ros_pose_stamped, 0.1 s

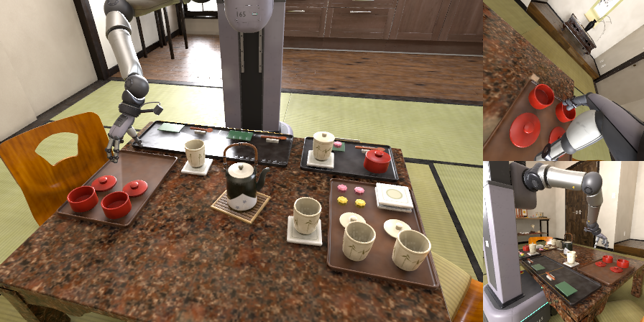R 456 -358 478, -1 1 -100, 85 -52 -1, 81, tips 12 -11 103, 20 89 104, 5 89 105, -8 34 55. Base. Camera 1207 76 996, -81 -8 -58, -8 100 -3
pose: {position: {x: 0.4561, y: -0.3580, z: 0.4778}, orientation: {x: -0.873, y: -0.489, z: 0.003, w: 0.005}}
gripper: {position: 0.0806}
thumb: {thumb_x: 0.0124, thumb_y: -0.0107, thumb_z: 0.1032}
index: {index_x: 0.0202, index_y: 0.0893, index_z: 0.1042}
middle: {middle_x: 0.0052, middle_y: 0.0892, middle_z: 0.1050}
ring: {ring_x: -0.0082, ring_y: 0.0337, ring_z: 0.0553}
base: {forward: 0.0000, left: 0.0000, turn_left: 0.000}

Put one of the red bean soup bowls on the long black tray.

pose: {position: {x: 0.4966, y: -0.4196, z: 0.4820}, orientation: {x: -0.887, y: -0.462, z: 0.000, w: 0.000}}
thumb: {thumb_x: 0.0125, thumb_y: -0.0101, thumb_z: 0.1033}
index: {index_x: 0.0199, index_y: 0.0886, index_z: 0.1043}
middle: {middle_x: 0.0051, middle_y: 0.0894, middle_z: 0.1050}
ring: {ring_x: -0.0082, ring_y: 0.0338, ring_z: 0.0547}
base: {forward: 0.0001, left: -0.0001, turn_left: 0.001}
